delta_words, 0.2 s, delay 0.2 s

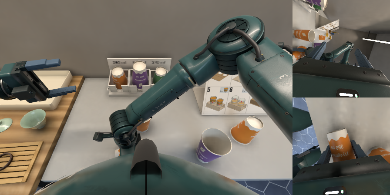R -61 522 181, 0 100 -1, -20 1 98, 62. L -234 256 302, 97 -1 26, 1 -100 -7, 92. Base. Head 0 49. Camera 553, 0 75 66, 100 0 0

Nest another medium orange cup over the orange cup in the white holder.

R up 8 near 1 tipaway 0 close 1 L right 8 up 3 away 5 tipaway 5 cw 4 tipleft 2 close 4 B500500500 E500500
